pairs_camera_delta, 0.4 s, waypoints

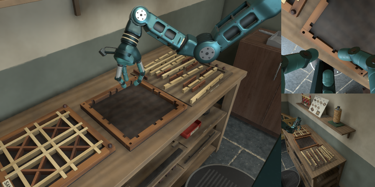R -47 -47 854, 1 80 60, 61 -47 63, 36, tips 0 -26 152, 23 13 153, -23 13 153. Base. Camera 745, 0 -80 -60

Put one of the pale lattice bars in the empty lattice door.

position x=+81 y=-28 z=+114 rotation rx=+0.5 ry=+21.2 rz=+15.9 grip=+1 thumb thumb_x=+0 thumb_y=-1 thumb_z=+0 index index_x=+0 index_y=+0 index_z=-1 middle middle_x=+0 middle_y=+0 middle_z=-1 | base forward=+0 left=+0 turn_left=+0.0
